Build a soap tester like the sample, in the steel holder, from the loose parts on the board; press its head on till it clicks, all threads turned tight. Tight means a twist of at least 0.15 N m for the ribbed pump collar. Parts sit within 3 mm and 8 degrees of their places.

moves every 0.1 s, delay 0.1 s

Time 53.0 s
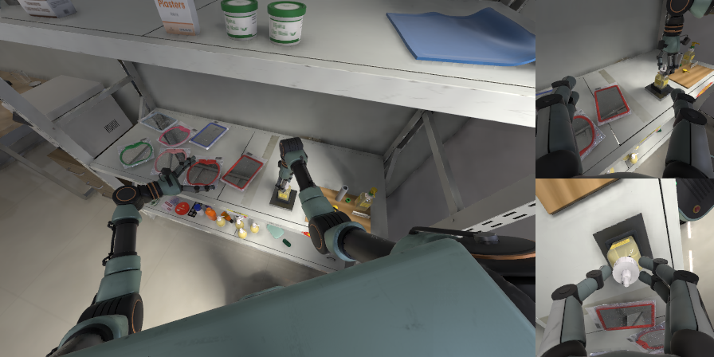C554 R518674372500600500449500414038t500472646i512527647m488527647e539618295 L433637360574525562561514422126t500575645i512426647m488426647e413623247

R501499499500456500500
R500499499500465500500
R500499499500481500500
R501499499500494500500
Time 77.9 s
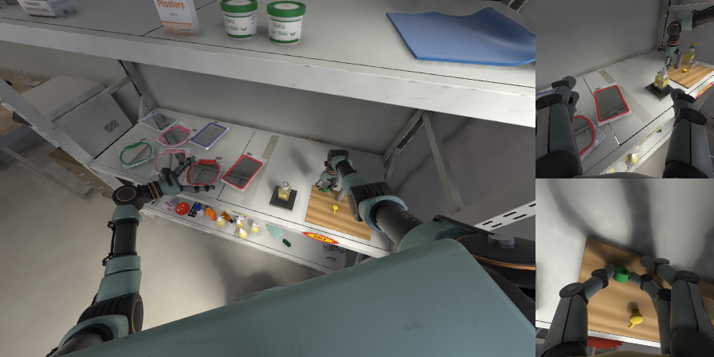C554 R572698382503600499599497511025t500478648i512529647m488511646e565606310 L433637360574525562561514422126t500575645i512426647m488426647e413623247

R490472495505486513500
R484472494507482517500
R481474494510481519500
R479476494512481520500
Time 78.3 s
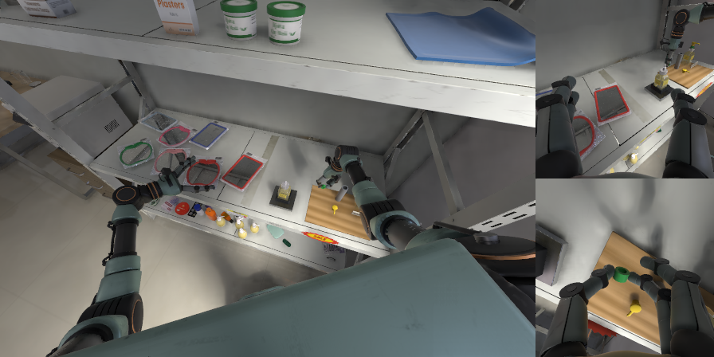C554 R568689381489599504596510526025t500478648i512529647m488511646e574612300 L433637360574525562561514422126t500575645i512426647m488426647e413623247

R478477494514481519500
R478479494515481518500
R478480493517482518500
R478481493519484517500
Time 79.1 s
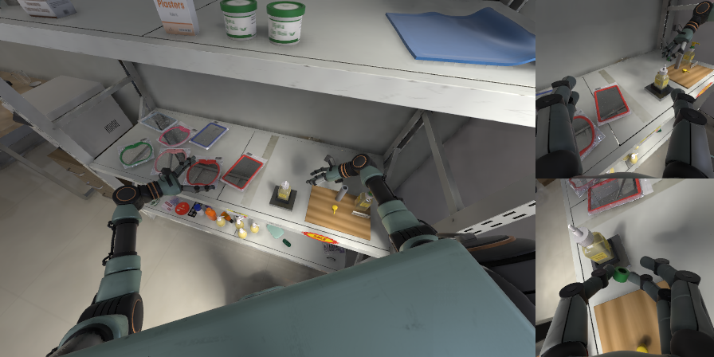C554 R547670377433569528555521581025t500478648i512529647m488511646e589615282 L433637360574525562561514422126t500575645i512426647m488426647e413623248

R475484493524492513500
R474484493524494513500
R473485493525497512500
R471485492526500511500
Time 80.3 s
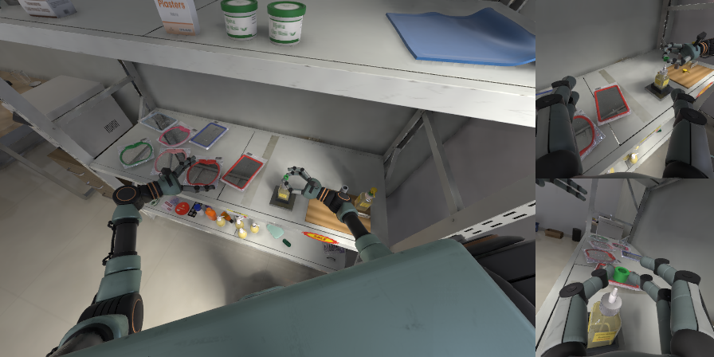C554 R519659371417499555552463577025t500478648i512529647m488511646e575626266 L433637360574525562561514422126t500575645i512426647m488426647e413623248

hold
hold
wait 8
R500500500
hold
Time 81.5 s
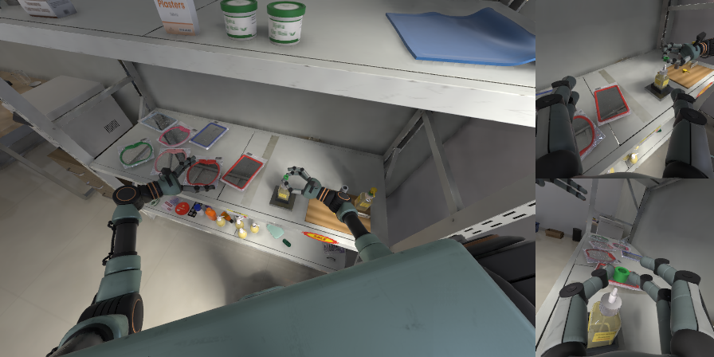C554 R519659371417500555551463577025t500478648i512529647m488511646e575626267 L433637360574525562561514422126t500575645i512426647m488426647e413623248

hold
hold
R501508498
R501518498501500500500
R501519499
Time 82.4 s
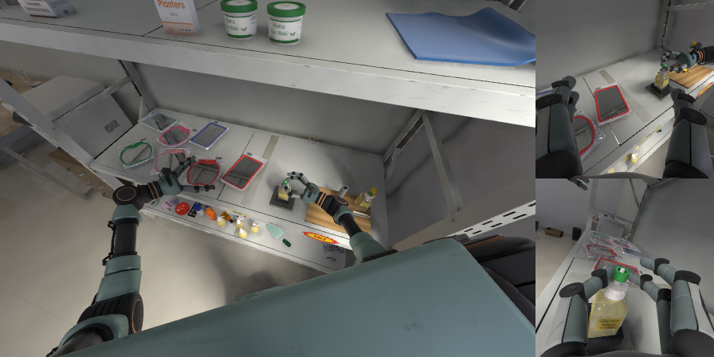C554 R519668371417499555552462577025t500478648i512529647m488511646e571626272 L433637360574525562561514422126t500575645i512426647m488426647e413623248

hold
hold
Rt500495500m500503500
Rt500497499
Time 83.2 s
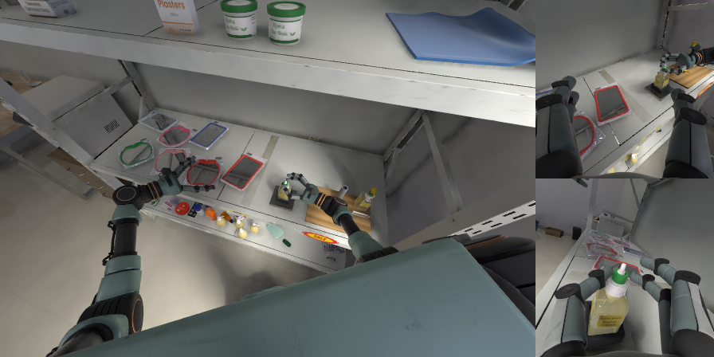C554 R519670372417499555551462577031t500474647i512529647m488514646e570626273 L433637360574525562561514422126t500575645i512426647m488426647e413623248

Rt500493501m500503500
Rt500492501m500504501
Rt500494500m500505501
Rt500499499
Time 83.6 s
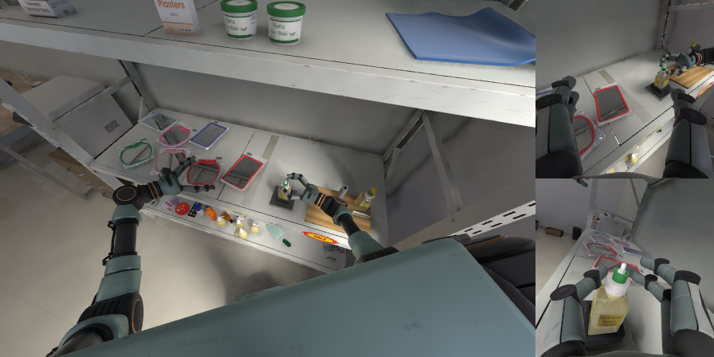C554 R519670371417499555551462577040t500466647i512529647m488518646e570626273 L433637360574525562561514422126t500575645i512426647m488426647e413623248

Rt500502499m500504500
Rt500503499m500504500
R501498498t500506499i500497500m500505500
R509494493t500503499i500499500m500503500
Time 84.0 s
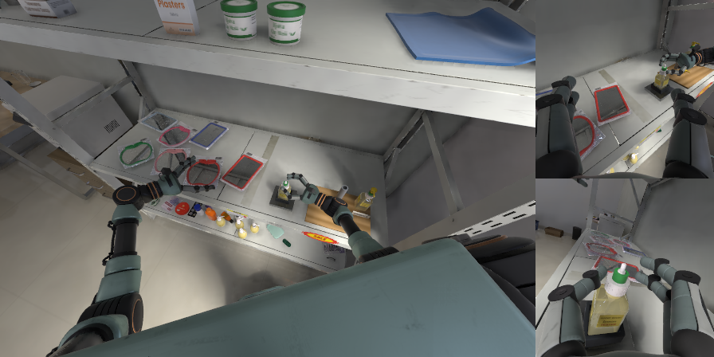C554 R519670372417499555551462577042t500466646i512529647m488522646e570626273 L433637360574525562561514422126t500575645i512426647m488426647e413623248

R518490488500500498500t500505498i500496499m500499499
R524490486501499491500t500501500i500499500m500501500
R527491486502499483500t500504499i500497499m500498499
R529494488503498477500t500506499i500495499m500496499
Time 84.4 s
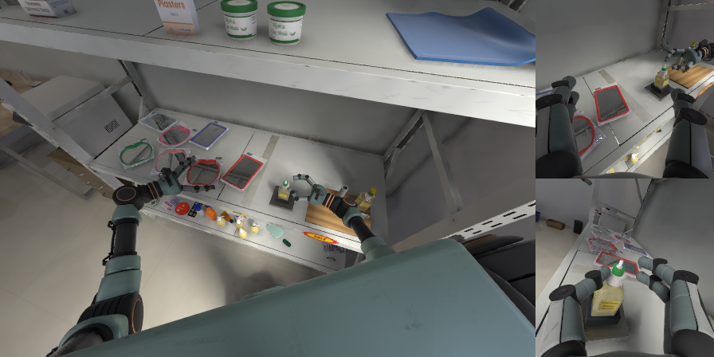C554 R526667368416504555548459577036t500471645i512526646m488524646e578625266 L433637360574525562561514422126t500575645i512426647m488426647e413623248

R531498490503497474500t500501500i500500501m500502500
R531501492503495472500t500499501i500501501m500503501
R529502492503493472500
R528503493502492472500i500501500
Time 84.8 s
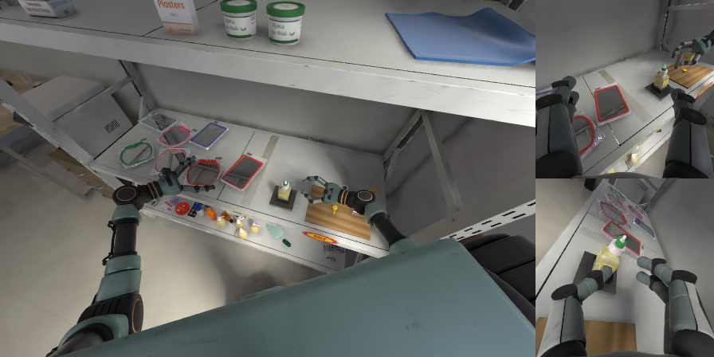C554 R539667363421534551525442577034t500474645i512525647m488524646e594618259 L433637360574525562561514422126t500575645i512426647m488426647e413623248

R527504494501491472500
R525505494500490473500
R525505495500488474500
R526506495499487474500
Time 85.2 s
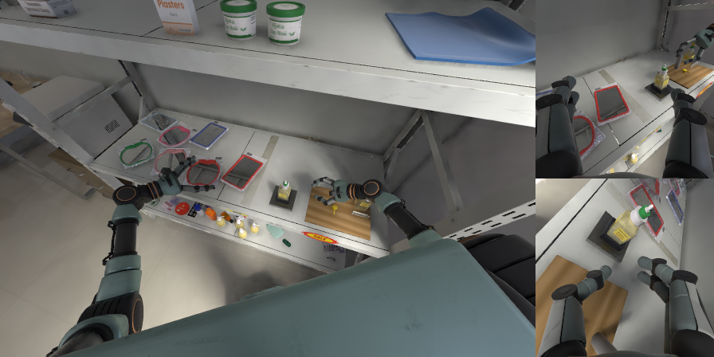C554 R553670360438567541483438577036t500473645i512526647m488525647e605611261 L433637360574525562561514422126t500575645i512426647m488426647e413623248

R525507495497486475500
R525509495496485475500
R524509496496485476500
R524511496494484476500
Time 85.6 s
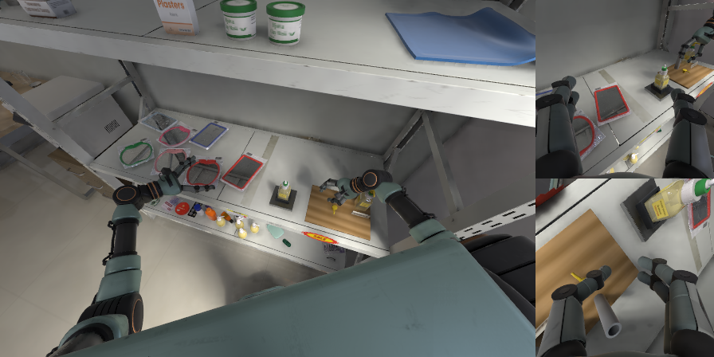C554 R565675358460588526446455571036t500473645i512526647m488525647e606609265 L433637360574525562561514422126t500575645i512426647m488426647e413623248

R524513495493483477500
R522515496492483479500
R520518496491483480500
R514518497492486484500
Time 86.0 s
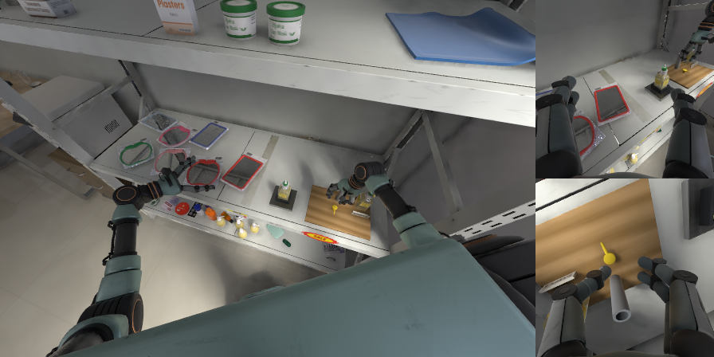C554 R575680356483598511422480559036t500473645i512526647m488526647e598614272 L433637360574525562561514422126t500575645i512426647m488426647e413623248

R508517498494489488500
R503510498497494494500
R500503498
hold
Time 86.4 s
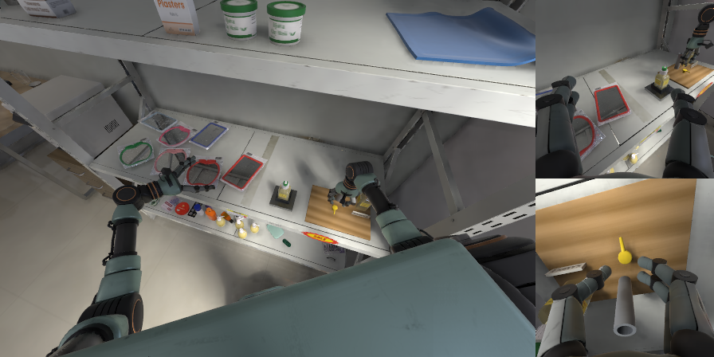C554 R580687355500600500411500546036t500473645i512526647m488526647e589618276 L433637360574525562561514422126t500575645i512426647m488426647e413623247

hold
hold
hold
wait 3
R500509497
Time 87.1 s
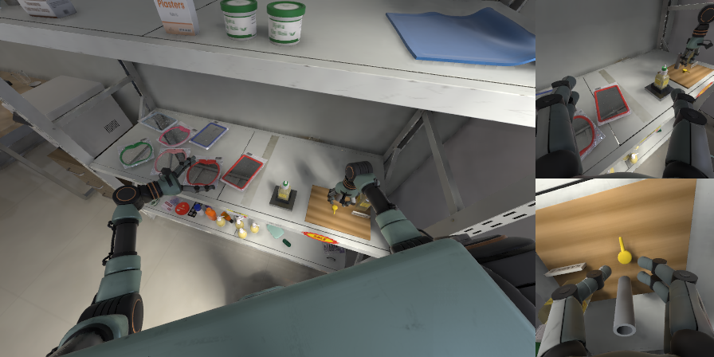C554 R579687355500600500411500546036t500473645i512526647m488526647e589618277 L433637360574525562561514422126t500575645i512426647m488426647e413623248

R500519497
R500520497
R500516499
R499513499
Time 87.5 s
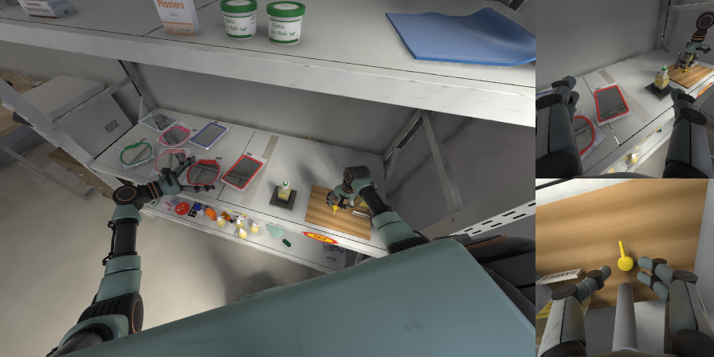C554 R579693355500600500411500546036t500473645i512526647m488526647e586619277 L433637360574525562561514422126t500575645i512426647m488426647e413623248

R500510498
hold
R500500499
hold
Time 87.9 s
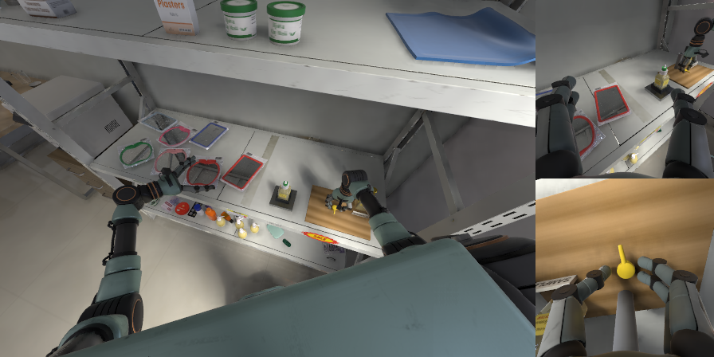C554 R579699355500600500411500546036t500473645i512526647m488526647e584620277 L433637360574525562561514422126t500575645i512426647m488426647e413623248

hold
R500500499t500504500i500495500m500496500
R500500500t500505500m500495500
Rt500505500i500494500m500495500
R500499499t500505500i500494500m500495500
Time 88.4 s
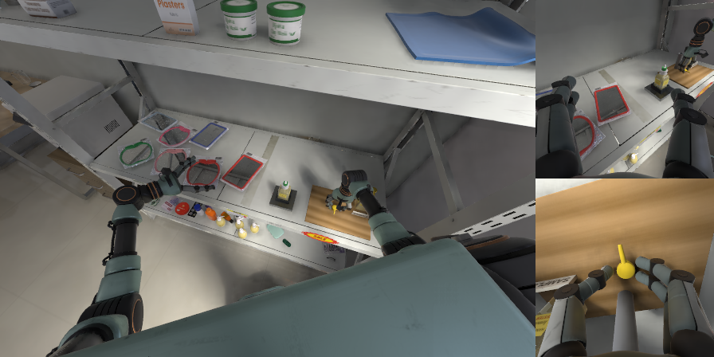C554 R580699355500600500411500546029t500476645i512522647m488522647e584620278 L433637360574525562561514422126t500575645i512426647m488426647e413623248

Rt500505500i500494500m500495500
Rt500505500i500494500m500495500
Rt500505500i500494500m500495500
Rt500501500i500498500m500499500
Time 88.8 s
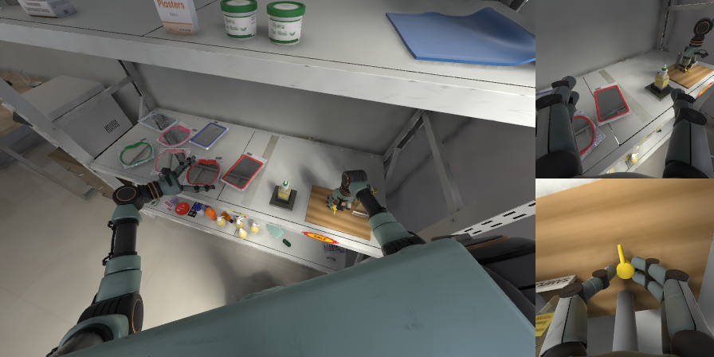C554 R579699355500600500411500546019t500481646i512517647m488518647e584620278 L433637360574525562561514422126t500575645i512426647m488426647e413623248

Rt500505498i500495498m500496499
Rt500510496i500492496m500493497
R500498499t500514494i500489495m500490496
R500490499
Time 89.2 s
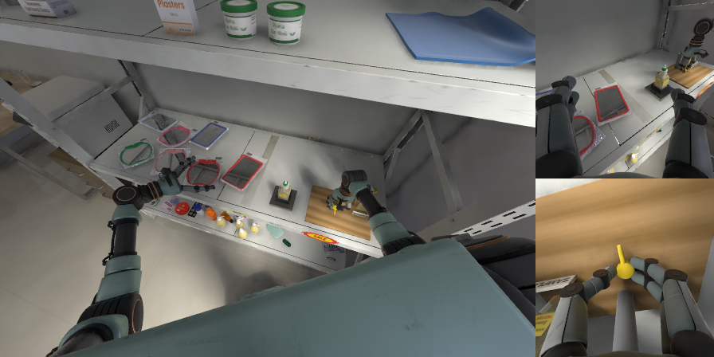C554 R580699355500600500411500546018t500481646i512516647m488517647e584620278 L433637360574525562561514422126t500575645i512426647m488426647e413623248

R498480500
R489471502
R477465505499501500500
R466463508
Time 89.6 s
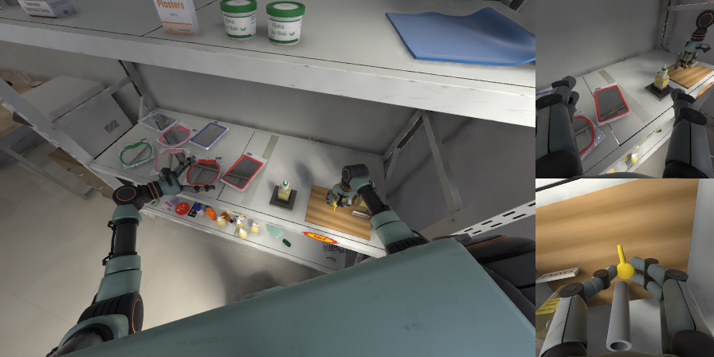C554 R576689356500600500411500546016t500482645i512516647m488516646e586619277 L433637360574525562561514422126t500575645i512426647m488426647e413623248

R459462510
R455464511
R453466512
R453469512
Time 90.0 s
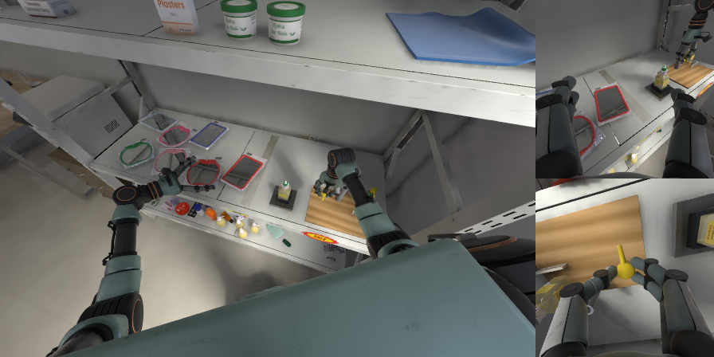C554 R558674361500600500412500547016t500482645i512516647m488516646e576621282 L433637360574525562561514422126t500575645i512426647m488426647e413623248

R452469512
R451471512
R451474512
R450477513
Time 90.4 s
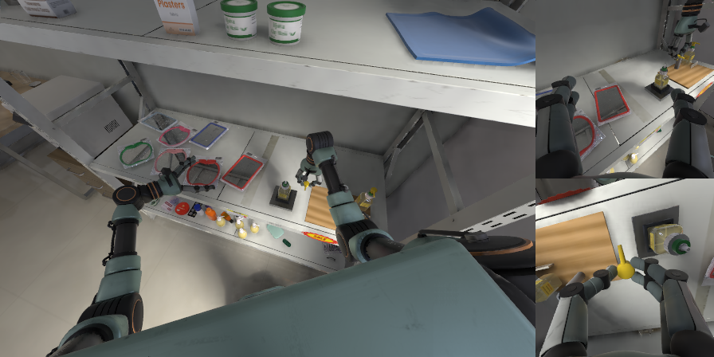C554 R540663366500600500412500547016t500482645i512516647m488516646e557621290 L433637360574525562561514422126t500575645i512426647m488426647e413623247

R454483511
R465494508
R478504505
R491505502
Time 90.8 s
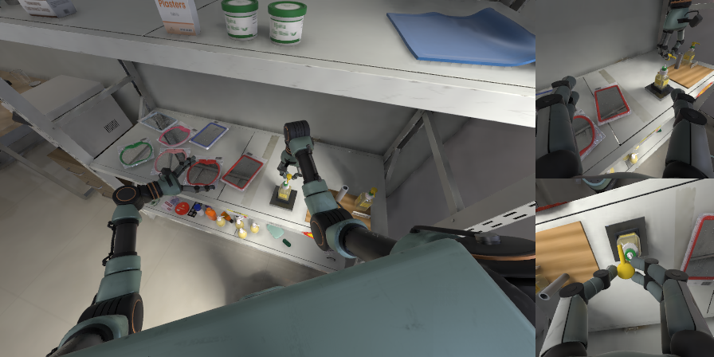C554 R520656371500600499412501547016t500482645i512516647m488516646e540617296 L433637360574525562561514422126t500575645i512426647m488426647e414623247

hold
hold
R501499499
hold
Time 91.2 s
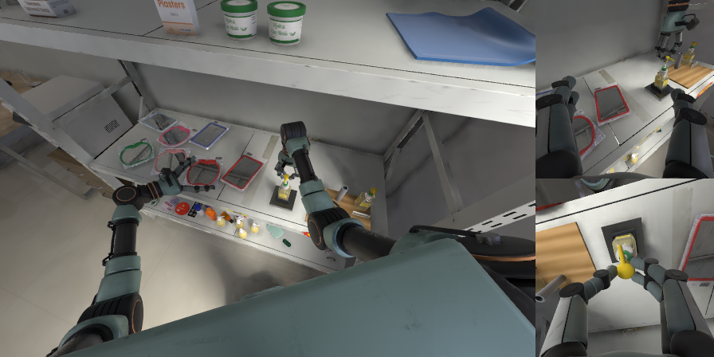C554 R518657372500600499412500547016t500482645i512516647m488516646e538616297 L433637360574525562561514422126t500575645i512426647m488426647e413623247

hold
hold
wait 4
R501505497501501501500t500519492i500484494m500485494
R502511496502501502500t500525488i500480491m500480491
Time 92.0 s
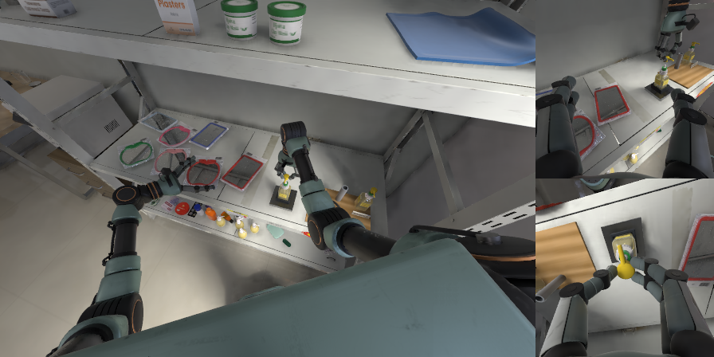C554 R518658372500600500412500547016t500482645i512516647m488516646e538616297 L433637360574525562561514422126t500575645i512426647m488426647e413623247

R502512497i500479491
R501510498
R500505499
hold
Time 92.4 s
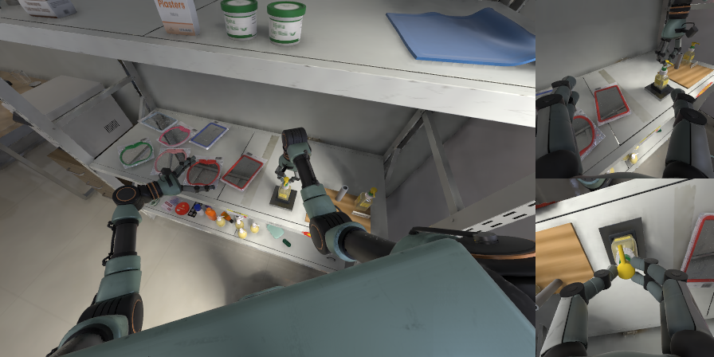C554 R518662371498600501412498548015t500483645i512515646m488516646e539618295 L433637360574525562561514422126t500575645i512426647m488426647e413623248

hold
R501501499
R501502499
R501505499
R501509499
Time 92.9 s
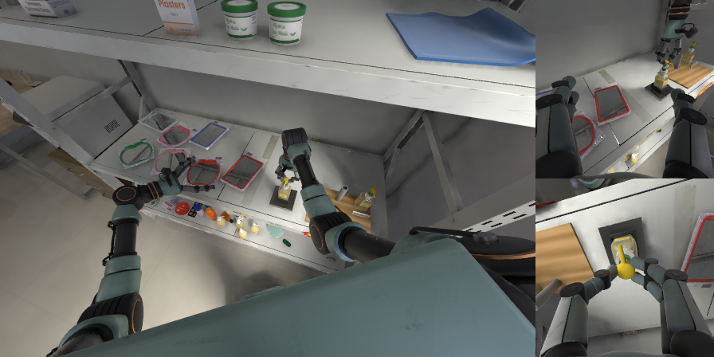C554 R518663371498600501412498548015t500483645i512515646m488516646e539618295 L433637360574525562561514422126t500575645i512426647m488426647e413623248

R501511499
R501512499
R501513499
R501512499
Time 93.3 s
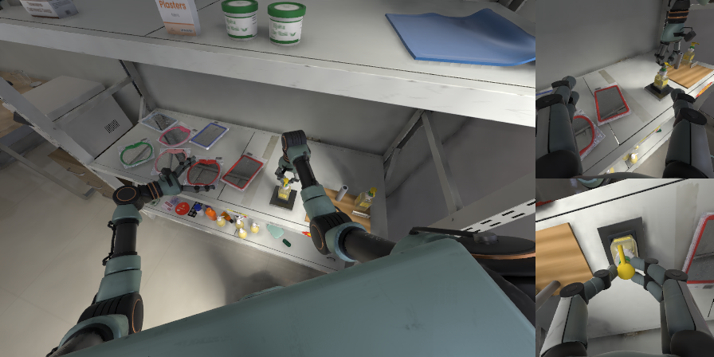C553 R518665372498600502412498548015t500483645i512515646m488515646e540618295 L433637360574525562561514422126t500575645i512426647m488426647e414623249

hold
R501508498
R501504498
R501500498
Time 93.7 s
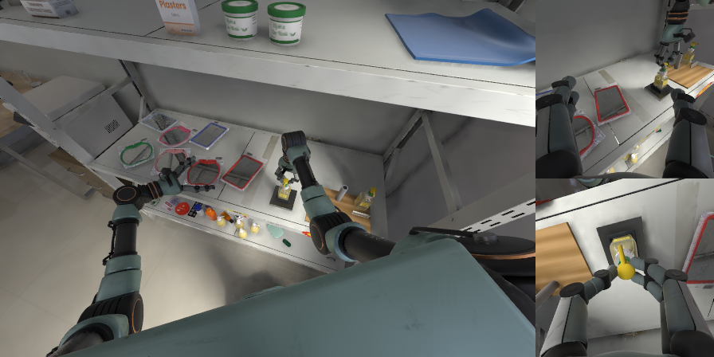C553 R518666373498600502412497548015t500483645i512515646m488515646e540618296 L433637361574525562561514422126t500575645i512426647m488426647e414623249

R501497498
R501494498
R501494498
R501495498
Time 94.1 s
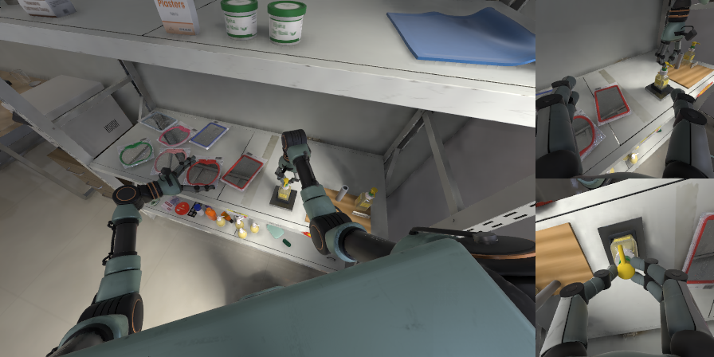C554 R518664371498600501412498548015t500483645i512515646m488516646e539618294 L433637360574525562561514422126t500575645i512426647m488426647e413623247

hold
hold
hold
R500500500
R500502499
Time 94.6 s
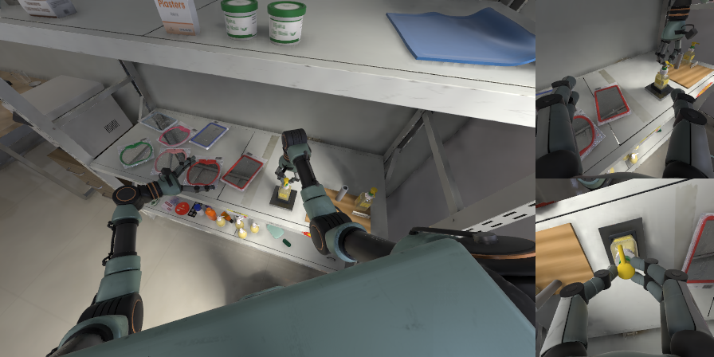C554 R518663371498600501412498548015t500483645i512515646m488516646e539618294 L433637360574525562561514422126t500575645i512426647m488426647e413623247

hold
hold
R501500499
hold
Rt500522489i500481492m500482493
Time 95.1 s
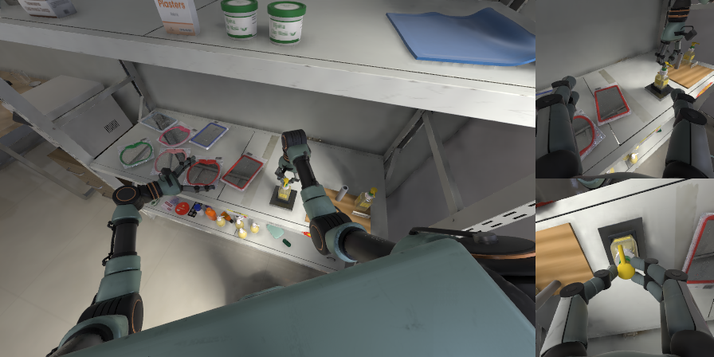C554 R518664371498600501412498548015t500483645i512515646m488516646e539618294 L433637360574525562561514422126t500575645i512426647m488426647e413623247

Rt500510496i500491497m500492497
Rt500499500i500501500m500501500
Rt500498500i500502500m500502500
Rt500498500i500503500m500503500
Rt500497500i500503500m500503500
Rt500492500i500509500m500508500
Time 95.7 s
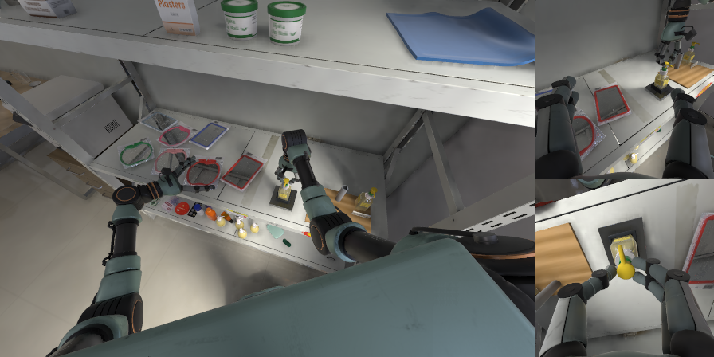C554 R518664371498600501412498548021t500480645i512518647m488519646e539618294 L433637360574525562561514422126t500575645i512426647m488426647e413623247

hold
Rt500495500i500506500
Ri500502500
hold
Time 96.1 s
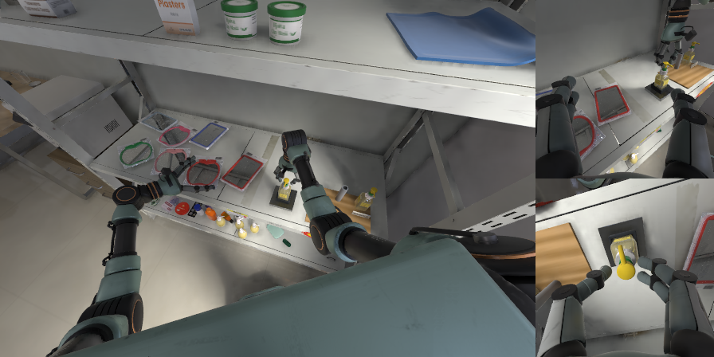C554 R518664371498600501412498548036t500473645i512526647m488526646e539618294 L433637360574525562561514422126t500575645i512426647m488426647e413623247

hold
R500487499t500493501i500506500m500507501
R501476497501500501500t500488501i500512500m500512501
R503473491506500502500t500489500m500511500
R505475483510500503500
